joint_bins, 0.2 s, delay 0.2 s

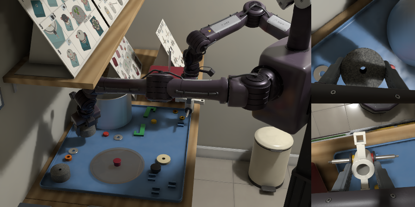R joints 107 3 -110 85 -72 19 141, 475 44 134, 0 1 -100, -51 86 1, 41. L joints 90 39 -120 33 -48 34 -88, 693 461 69, 35 -18 -92, -16 -98 13, 72. Torso joints 764. Base. Camera -435 1202 1008, 59 -61 -52, -72 -70 1

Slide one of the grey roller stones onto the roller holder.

129 114 123 111 129 134 134 73 124 157 159 169 114 116 173 143 128 128 128 128
